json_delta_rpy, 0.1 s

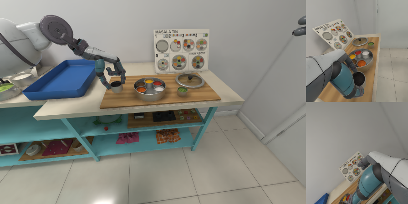R 593 -226 1213, 29 90 -32, 95 -30 5, 119, tips 21 -14 152, 30 130 154, 6 130 155. L 643 310 978, -16 -26 -95, -84 54 -1, 32, tips 21 -20 153, 22 -92 155, 9 -54 82. Camera 257 23 1244, 73 20 -65, 27 -96 0

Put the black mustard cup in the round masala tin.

{"right": {"position": {"x": 0.0, "y": 0.1, "z": 0.0}}, "left": {"position": {"x": 7.6, "y": -20.3, "z": -0.3}, "rotation": {"roll": 0.1, "pitch": -0.1, "yaw": -3.5}, "grip": 0.15, "middle": {"middle_x": 0.0, "middle_y": -1.0, "middle_z": -0.6}}}
